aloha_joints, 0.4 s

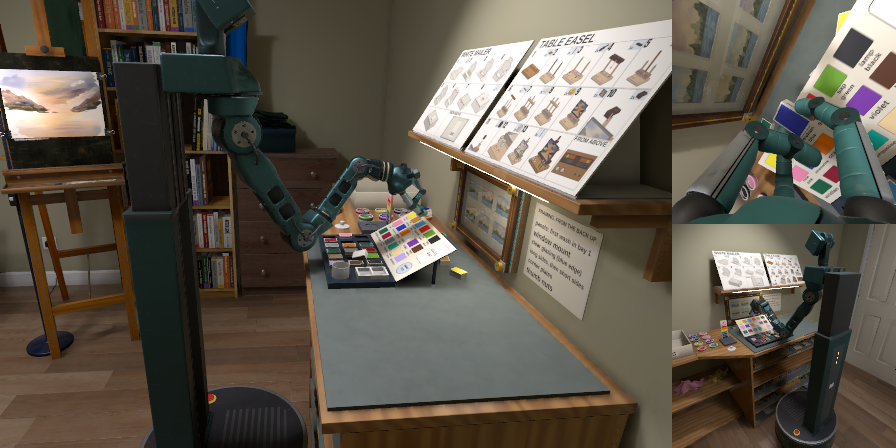R joints -24 24 115 -34 -60 -160, 629 124 994, 70 -9 -71, -71 5 -70, 34, tips 0 30 107, 20 12 153, -20 12 154. Torso joints 595. Base. Camera 196 -1091 1361, 12 94 -32, 99 -12 3
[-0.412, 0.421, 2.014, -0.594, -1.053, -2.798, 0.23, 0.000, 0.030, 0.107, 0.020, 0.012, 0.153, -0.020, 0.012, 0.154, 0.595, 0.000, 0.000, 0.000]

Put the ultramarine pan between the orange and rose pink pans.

[-0.625, 0.316, 2.269, -0.719, -1.391, -2.714, 0.13, 0.000, 0.030, 0.107, 0.010, 0.006, 0.149, -0.011, 0.007, 0.150, 0.595, 0.000, 0.000, -0.001]
